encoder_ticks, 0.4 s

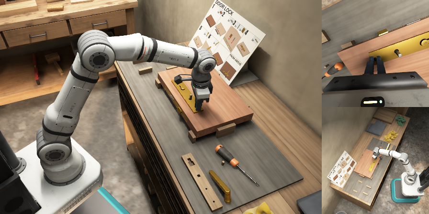R joints 28 26 88 0 66 -169, 557 -267 103, 1 0 -100, 64 77 1, 8. Torso joints 368. Camera -129 -703 886, 52 49 -70, 68 -73 0
2371,2343,3048,2053,2796,129,8,368

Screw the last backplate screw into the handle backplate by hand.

2370,2342,3048,2050,2795,465,0,368
